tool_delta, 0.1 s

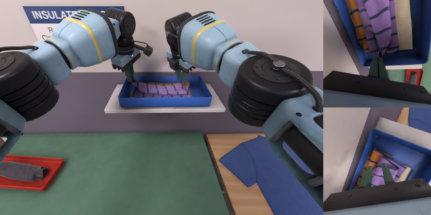R 86 253 563, 15 93 32, 61 17 -77, 28. L -127 246 552, -1 96 27, -45 23 -86, 2. Base. Head 0 36. Camera 634, 0 58 81, 100 0 0

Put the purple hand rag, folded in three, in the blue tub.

R500500503498504485503 L500500500500500500498
